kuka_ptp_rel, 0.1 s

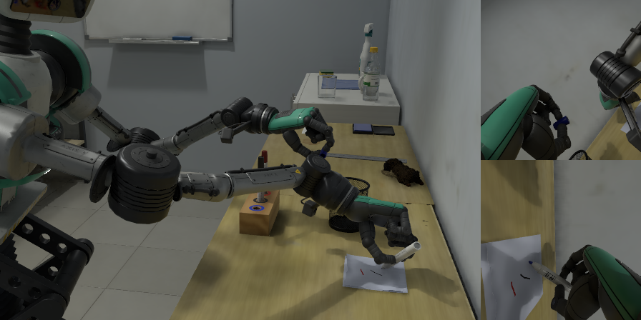R joints 84 14 -80 51 12 -60 26, 782 -178 790, 28 -67 -69, 95 31 10, 2, tips 18 34 106, 19 56 107, 7 45 63, -10 43 56, -22 42 51. L joints 49 21 -32 101 24 -36 0, 682 21 932, 69 -26 -67, -51 49 -71, 1, tips 18 -35 107, 19 -56 108, 7 -45 63, -10 -43 55, -22 -42 50. Torso joints 161. Base. Camera 473 -1024 1259, 3 95 -31, 100 -3 0

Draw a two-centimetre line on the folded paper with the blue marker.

R: PTP_REL {A1 -0.06, A2 0.39, A3 0.08, A4 0.22, A5 0.02, A6 0.17, A7 -0.10}
R: GRIP(0.0)
L: GRIP(0.0)
